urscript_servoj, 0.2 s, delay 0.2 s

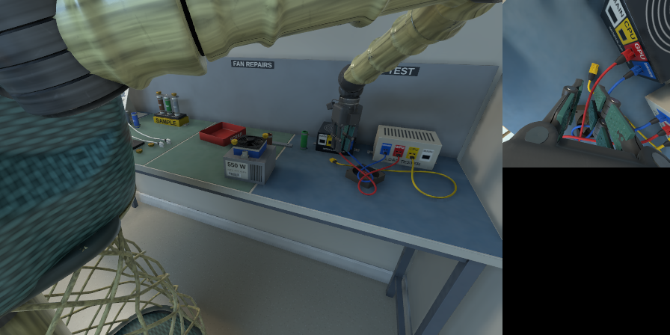R joints 107 45 49 93 101 61 -11, 795 -315 942, 1 1 -100, 79 -62 1, 22. Torso joints 759. Base. Camera -29 -564 1318, 67 54 -50, 62 -78 -2
servoj([1.8665, 0.7851, 0.8618, 1.6304, 1.7709, 1.0593, -0.1863])
rq_move(205)
set_torso([0.759])
set_base([0.000, 0.000, 0.0000])

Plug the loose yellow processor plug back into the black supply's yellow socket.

servoj([1.8565, 0.7666, 0.8572, 1.6626, 1.7532, 1.0533, -0.2113])
set_base([0.000, 0.000, 0.0001])
